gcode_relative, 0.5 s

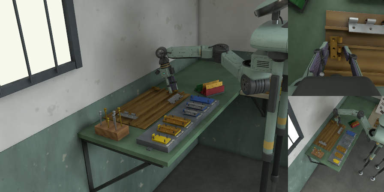R 770 -112 34, -28 -1 -96, -6 100 1, 45. Base. Camera -169 1510 768, 54 -75 -38, -83 -56 -6

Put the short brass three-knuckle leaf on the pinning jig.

G91 G1 X0.4 Y0.2 Z0.2 A0.1 B-0.4 C0.0 S25.9
